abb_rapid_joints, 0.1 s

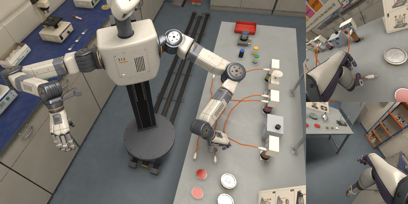R joints 107 88 -89 136 -104 78 -131, 421 -327 1116, 0 0 -100, 100 0 0, 96, tips 15 -12 123, 21 106 124, 4 106 125, -13 107 122, -28 104 102. L joints 64 49 -84 99 -137 104 -40, 538 335 869, 11 -2 -99, -5 -100 1, 13, tips 17 -27 106, 17 -67 108, 7 -44 74, -10 -40 66, -21 -39 60. Torso joints 728. Base. Camera 973 8 1928, -62 5 -78, 20 98 -10
T_ROB_R: MoveAbsJ [107.3,88.3,-88.6,135.8,-103.7,77.8,-131.1], vmax, fine, tool0;
T_ROB_R: g_MoveTo 96.0;
T_ROB_R: Set_thumb [14.9,-12.0,123.1];
T_ROB_R: Set_index [21.1,105.6,124.2];
T_ROB_R: Set_middle [3.9,106.3,125.3];
T_ROB_R: Set_ring [-12.5,106.7,121.6];
T_ROB_R: Set_little [-28.1,104.4,102.2];
T_ROB_L: MoveAbsJ [64.3,48.9,-83.8,99.4,-137.0,103.7,-40.5], vmax, fine, tool0;
T_ROB_L: g_MoveTo 12.9;
T_ROB_L: Set_thumb [17.4,-27.2,106.1];
T_ROB_L: Set_index [17.3,-66.6,107.8];
T_ROB_L: Set_middle [6.6,-43.7,74.3];
T_ROB_L: Set_ring [-9.9,-40.1,66.0];
T_ROB_L: Set_little [-21.2,-38.6,59.7];
Set_torso [727.8];
Set_base [0.0,0.0,0.0];

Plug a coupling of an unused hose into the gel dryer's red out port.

T_ROB_R: MoveAbsJ [107.3,88.3,-88.6,135.9,-103.7,77.8,-131.0], vmax, fine, tool0;
T_ROB_L: MoveAbsJ [62.3,46.7,-85.8,99.0,-139.8,102.1,-39.3], vmax, fine, tool0;
T_ROB_L: g_MoveTo 13.5;
T_ROB_L: Set_thumb [17.0,-26.5,106.2];
T_ROB_L: Set_index [17.4,-66.1,108.0];
T_ROB_L: Set_middle [6.6,-43.9,73.7];
T_ROB_L: Set_ring [-9.9,-39.8,65.6];
T_ROB_L: Set_little [-20.6,-38.7,59.0];
